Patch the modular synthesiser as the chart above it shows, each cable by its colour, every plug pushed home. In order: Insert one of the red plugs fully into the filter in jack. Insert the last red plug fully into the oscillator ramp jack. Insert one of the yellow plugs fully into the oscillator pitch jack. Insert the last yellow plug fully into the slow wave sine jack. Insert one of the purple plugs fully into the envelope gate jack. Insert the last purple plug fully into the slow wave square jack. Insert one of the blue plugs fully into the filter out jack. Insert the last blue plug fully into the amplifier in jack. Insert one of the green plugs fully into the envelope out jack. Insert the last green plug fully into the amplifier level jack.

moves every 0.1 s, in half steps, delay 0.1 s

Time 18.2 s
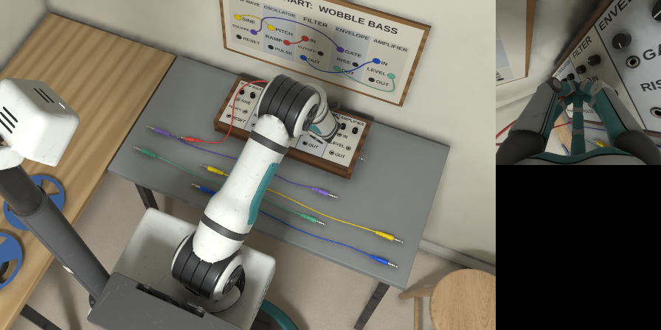C562 R513860490469569566443543430004t500487646i505496643m505507643r495506644l484502646e503728406

hold
hold
hold
hold
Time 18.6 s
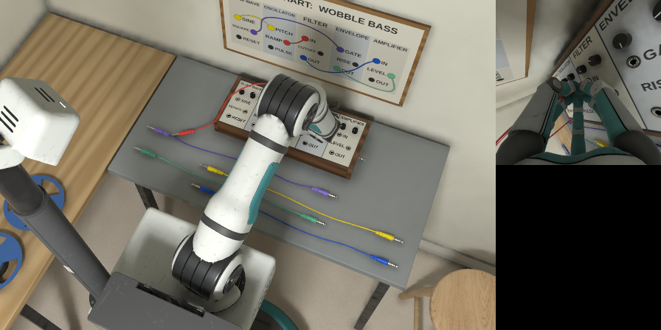C562 R513859490470569566443542429004t500487646i505496643m505507643r495506644l484502646e503728406

R498496499t500514492i487506490m491488490r510487490l521499488
Rt500505498i495502497m497496497r503496497l507500497
R498496501t500499500i501500500m500501500r500501500l499500500
Rr499501500
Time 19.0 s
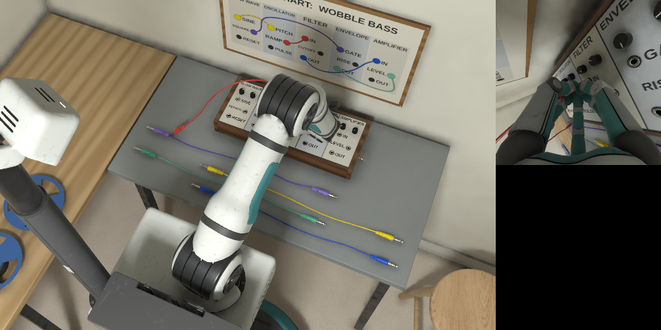C562 R512859490470569566443542430005t500487647i506496644m506507644r495506644l483503646e503728406

R497498503t500499499i500500499m499500499
R496496505498498499500i500500499m499500499r499500499l500498499
R494492507489490488500t500497499i502499499m501501499r498502499l499497499
R494486507480480475500t500493500i508498501m504505501r495506501l495494500
